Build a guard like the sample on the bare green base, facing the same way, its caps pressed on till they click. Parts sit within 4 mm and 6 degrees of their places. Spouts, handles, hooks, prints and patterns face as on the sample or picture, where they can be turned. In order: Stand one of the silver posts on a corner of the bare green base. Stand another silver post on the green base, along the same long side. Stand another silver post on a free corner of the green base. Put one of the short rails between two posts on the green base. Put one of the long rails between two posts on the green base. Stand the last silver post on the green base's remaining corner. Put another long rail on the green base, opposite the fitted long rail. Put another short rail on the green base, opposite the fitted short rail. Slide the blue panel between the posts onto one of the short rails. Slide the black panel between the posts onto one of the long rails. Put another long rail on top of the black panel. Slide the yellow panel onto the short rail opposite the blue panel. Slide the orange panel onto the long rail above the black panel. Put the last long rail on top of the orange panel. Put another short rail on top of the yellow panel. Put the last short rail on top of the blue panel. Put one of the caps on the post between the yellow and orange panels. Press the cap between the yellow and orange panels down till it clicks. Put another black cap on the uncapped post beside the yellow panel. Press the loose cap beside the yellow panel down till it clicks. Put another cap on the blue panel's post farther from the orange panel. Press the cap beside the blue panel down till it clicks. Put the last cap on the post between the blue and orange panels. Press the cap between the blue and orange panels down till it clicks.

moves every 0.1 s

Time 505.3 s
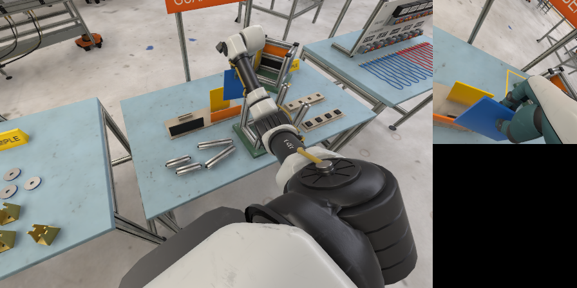C555 R522612424500600500485500599001t514536624i524551626m505553625r490544556l479539553e540593327 E465555

hold
hold
R502496498500502500500
R506495497500504500500
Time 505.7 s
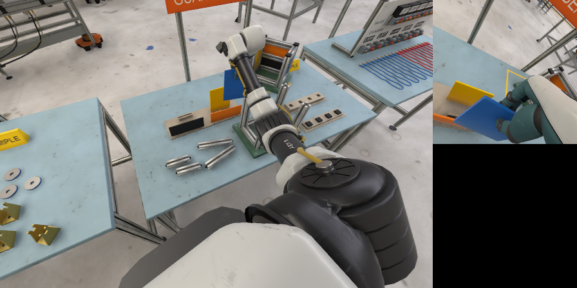C555 R522612424500600500486500599001t514536624i524551626m505553625r490544556l479539553e540593327 E465555

R512493497500507499500
R518491496500510499500
R525487495501514499500
R530486494500517498500
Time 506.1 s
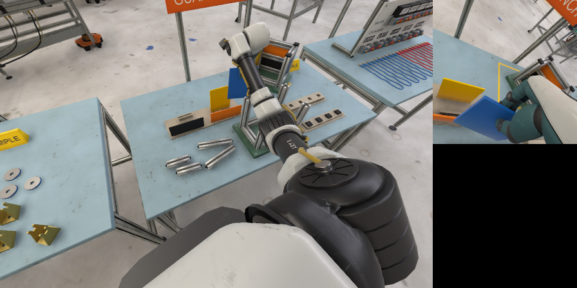C555 R529609423501600500499500600001t514536624i524551626m505553625r490544556l479539553e544593326 E465555

R532486494500519498500
R532486494500519498500
R532486494500519498500
R532485494500519498500
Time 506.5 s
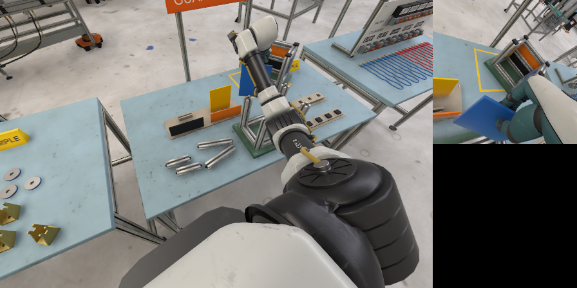C555 R542605421503600499526500597001t514536624i524551626m505553625r490544556l479539553e549591326 E465555

R532485494500519498500
R532485494500518498500
R532486494500519498500
R533485494500519498500
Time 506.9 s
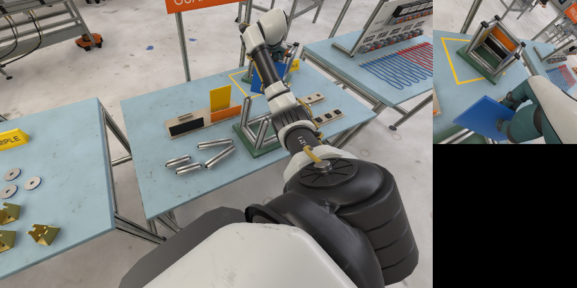C555 R556600419505600499550499586001t514536624i524551626m505553625r490544556l479539553e552588327 E465555

R532486494500519498500
R532485494500519498500
R531486494500518498500
R532486494500518498500
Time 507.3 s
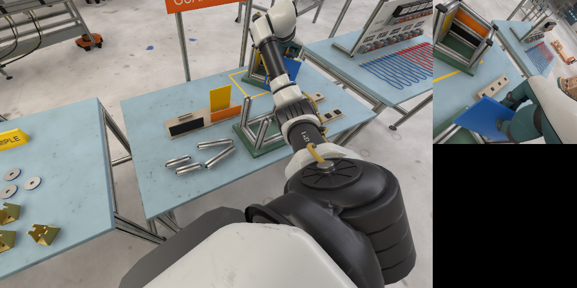C555 R569595418507600497571497570001t514536624i524551626m505553625r490544556l479539553e554583329 E465555

R532486494500518498500
R532485494500519498500
R531486494500518498500
R529487494500517498500
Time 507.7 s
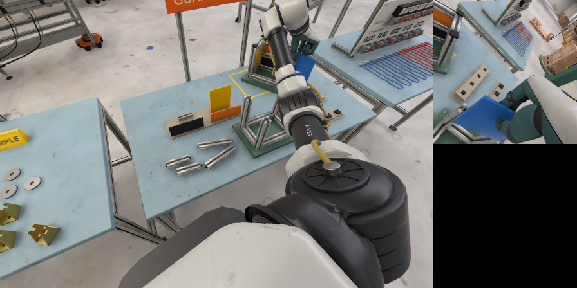C555 R582590416508600495587496549001t514536624i524551626m505553625r490544556l479539553e554577332 E465555

R524489495500514498500
R518492495500511499500
R510499496500506499500
R505506497500503499500
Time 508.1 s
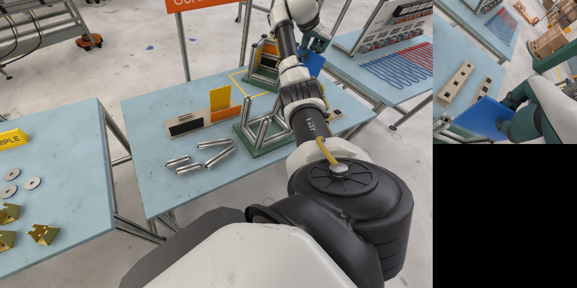C555 R590588415508599493594495535001t514536624i524551626m505553625r490544556l479539553e553572335 E465555

R501510498
R500510498
R500505497501500500500
R500500497
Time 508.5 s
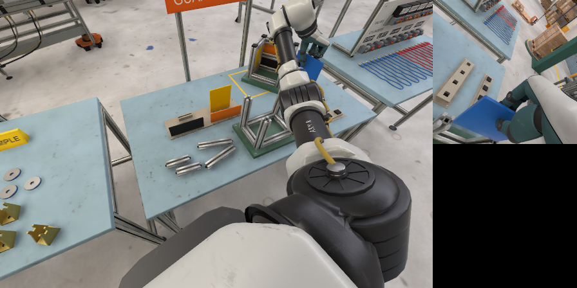C555 R590592415509599493594494534001t514536624i524551626m505553625r490544556l479539553e554574333 E465555

hold
hold
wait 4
R499497497
hold
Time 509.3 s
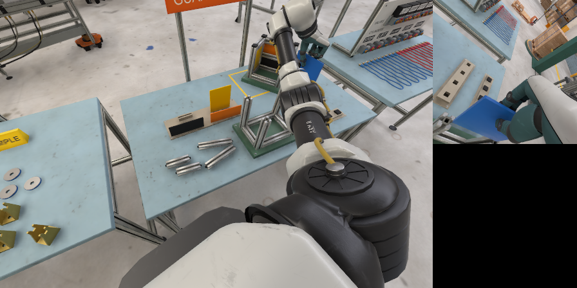C555 R590593415508599494594494534001t514536624i524551626m505553625r490544556l479539553e554575333 E465555

hold
hold
R499501498499501499500
R498504498
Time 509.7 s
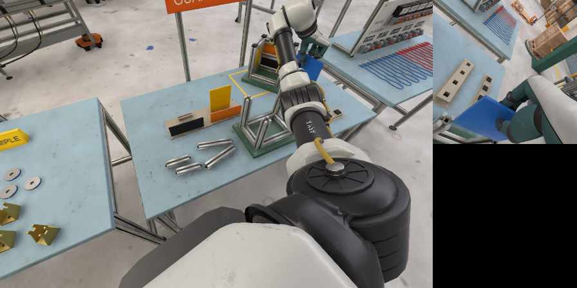C555 R590593415509599493594494533001t514536624i524551626m505553625r490544556l479539553e554575334 E465555

R498506498
R499505498
R500504499
R499503499501500500500
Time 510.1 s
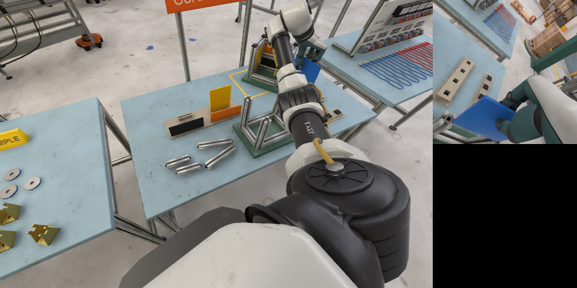C555 R590596415509599493594494533001t514536624i524551626m505553625r490544556l479539553e553576333 E465555

R500501497502500500500
R500501495502500501500
R501501494502500501500
R501501495502500501500
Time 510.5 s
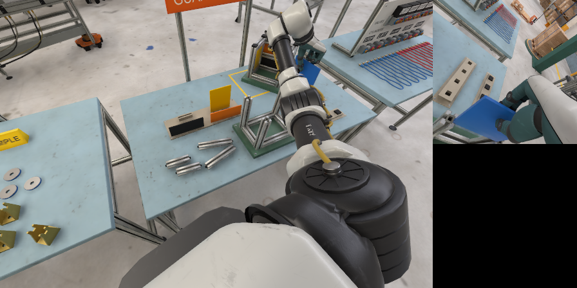C555 R590598414508600495594494533001t514536624i524551626m505553625r490544556l479539553e556578332 E465555

R501502495502500501500
R501503494502500501500
R501503494502500501500
R501503495502500501500
